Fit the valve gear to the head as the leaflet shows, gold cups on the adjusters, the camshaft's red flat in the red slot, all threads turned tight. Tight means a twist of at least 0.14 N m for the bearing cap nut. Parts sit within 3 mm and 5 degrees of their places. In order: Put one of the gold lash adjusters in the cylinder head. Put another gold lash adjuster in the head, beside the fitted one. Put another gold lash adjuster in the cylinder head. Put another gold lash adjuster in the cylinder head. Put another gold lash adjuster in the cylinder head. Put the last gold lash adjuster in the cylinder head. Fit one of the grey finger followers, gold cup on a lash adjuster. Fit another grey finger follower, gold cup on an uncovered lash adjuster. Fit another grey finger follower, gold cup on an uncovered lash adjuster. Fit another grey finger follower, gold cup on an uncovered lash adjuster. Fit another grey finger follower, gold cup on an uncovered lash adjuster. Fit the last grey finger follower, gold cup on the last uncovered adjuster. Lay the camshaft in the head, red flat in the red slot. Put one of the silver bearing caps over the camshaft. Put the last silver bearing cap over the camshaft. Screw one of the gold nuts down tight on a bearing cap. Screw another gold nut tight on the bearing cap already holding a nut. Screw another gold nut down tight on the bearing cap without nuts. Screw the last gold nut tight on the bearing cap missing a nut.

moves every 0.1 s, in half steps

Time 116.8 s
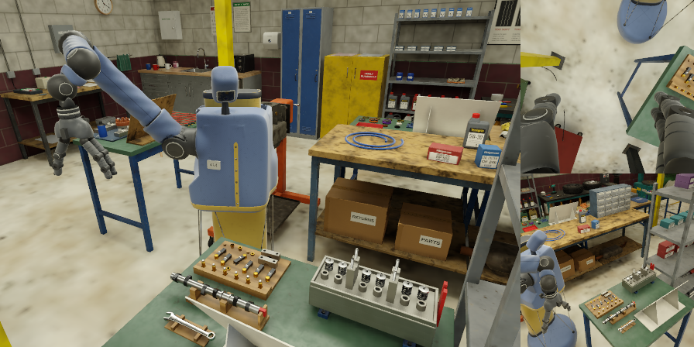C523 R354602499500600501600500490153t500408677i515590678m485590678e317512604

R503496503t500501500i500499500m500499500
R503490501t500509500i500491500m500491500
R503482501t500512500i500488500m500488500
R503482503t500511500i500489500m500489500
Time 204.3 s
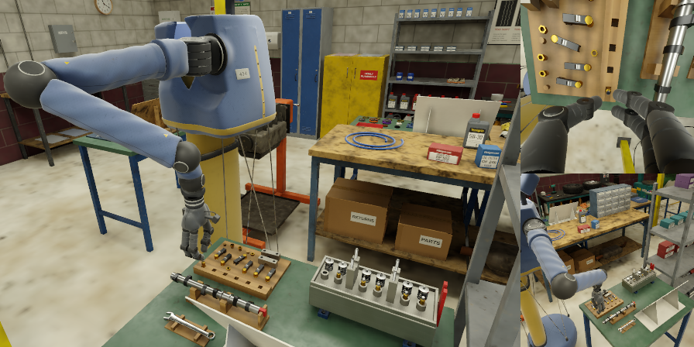C523 R445670481500600501456501410016t500480676i515518678m485518678e352528473

R499516503
R498502505
hold
hold
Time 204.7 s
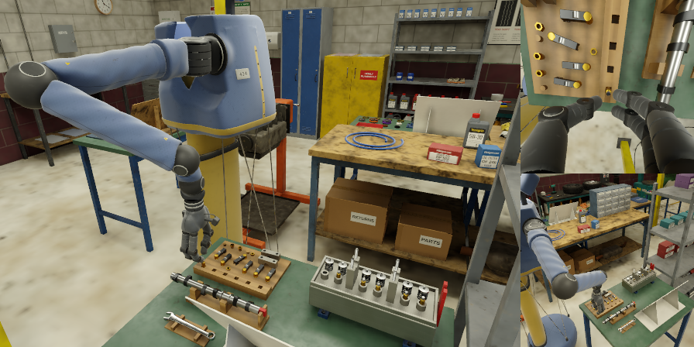C523 R444671482501600501456501410016t500480676i515518678m485518678e352528473

hold
hold
hold
R501498502
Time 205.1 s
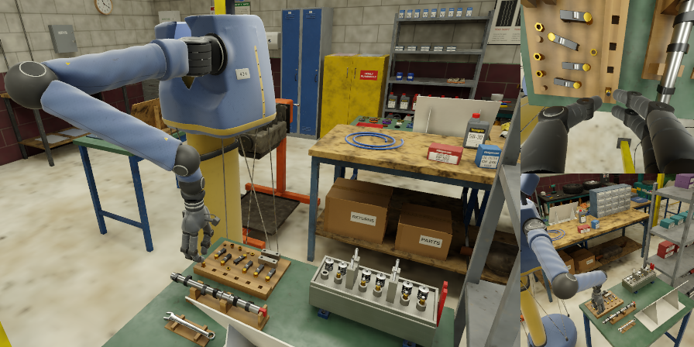C523 R445671482501600501456501410016t500480676i515518678m485518678e352528473

hold
hold
R501496502
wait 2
R499504503
R499514503
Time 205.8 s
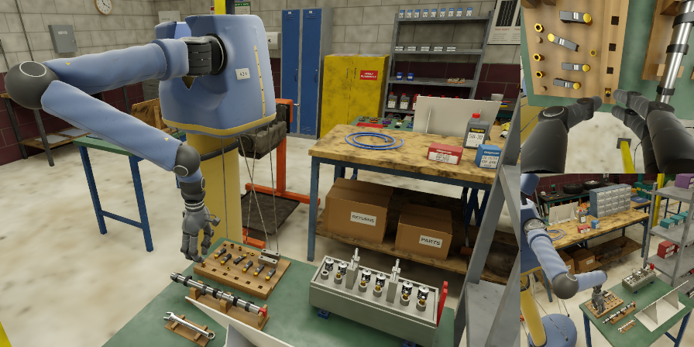C523 R445672481501600501456501410016t500480676i515518678m485518678e353528472

R499522503
R499526503498500501500
R499522503
R501516502
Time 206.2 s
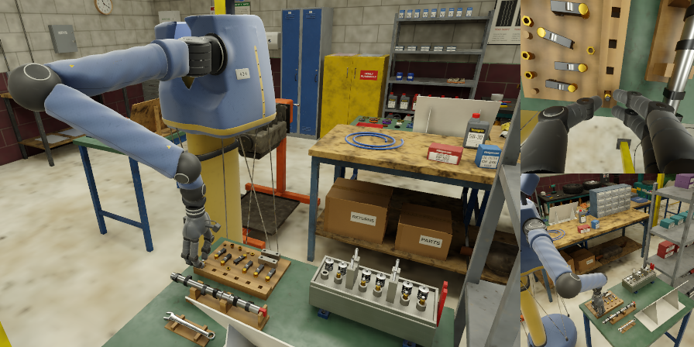C523 R445677481500600501456501410016t500480676i515518678m485518678e356529470

hold
R500500504
hold
Rt500505500i500496500m500496500
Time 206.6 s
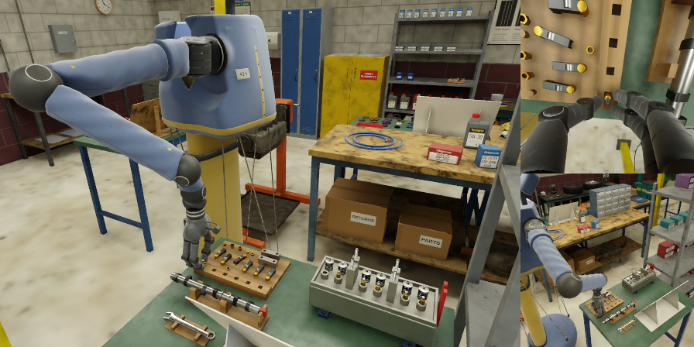C523 R445679481500600501456501410016t500480676i515518678m485518678e357530470

hold
Ri500496500
Rt500505500i500496500m500496500
Rt500505500i500496500m500496500
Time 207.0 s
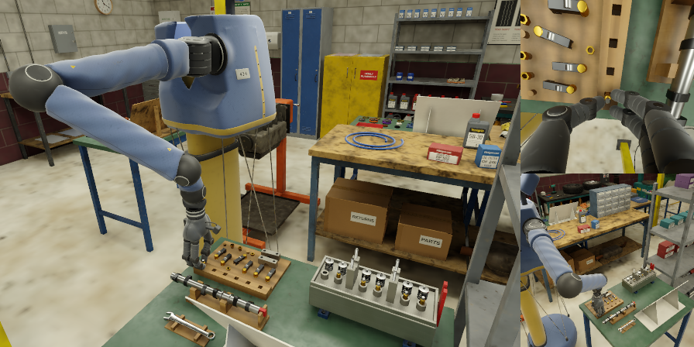C523 R445679481500600501456501410007t500485677i515515678m485514678e357530470

Rt500502500i500499500
Rt500499500i500501500m500496501
Rm500496501
Rm500496500
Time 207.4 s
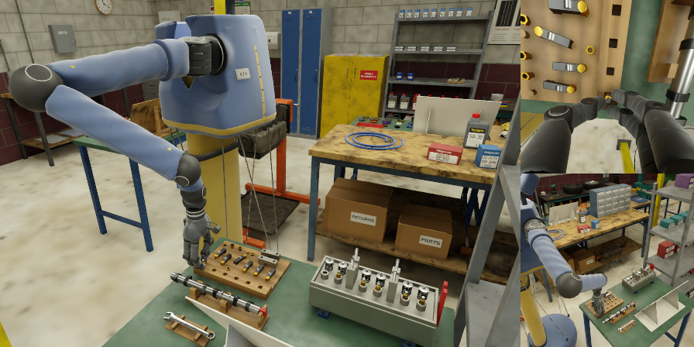C523 R445678481500600501456501410005t500486677i515515678m485510679e357530470

Rt500504499i500497499m500499499
Rt500508497i500494498m500498498
hold
Ri500494498
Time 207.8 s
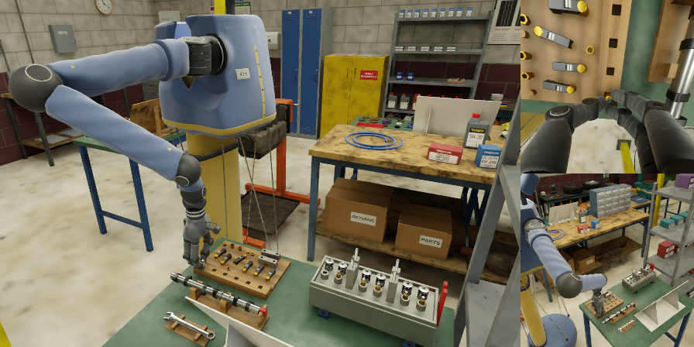C523 R445679481500600501456501410000t500489676i515515678m485507677e357530470

Ri500493498
Rt500504499
hold
hold
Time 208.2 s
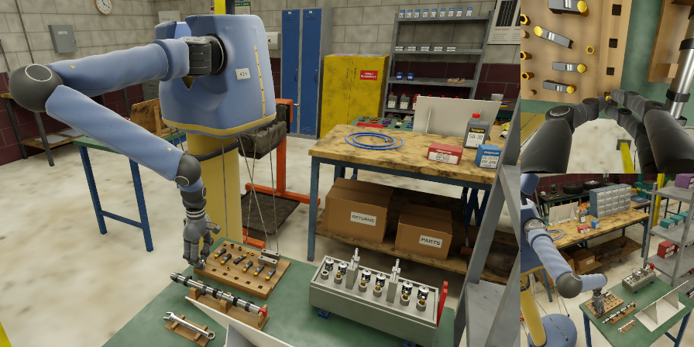C523 R445679481500600501456501410000t500489676i515514678m485507677e357530470

R499484503
R501466502
R506444499
R518428496500498500500
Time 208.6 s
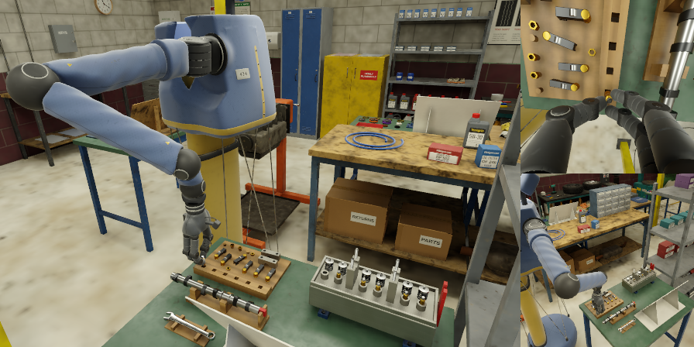C523 R445672481501600501456501410000t500489676i515515678m485507677e353528472

R541428488
R565438479501498502500
R590456470501496502500
R602470464501496502500
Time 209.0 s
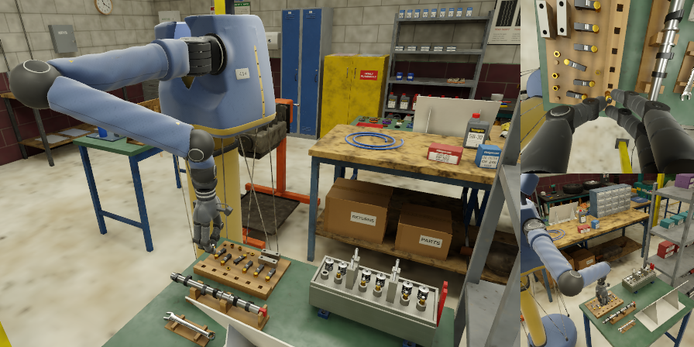C523 R458659477501600501458501409000t500489676i515515678m485507677e361527467

R605474465500496500500
R603474466498494501500
R603472466e597490453
R603472466500496500500e598486459
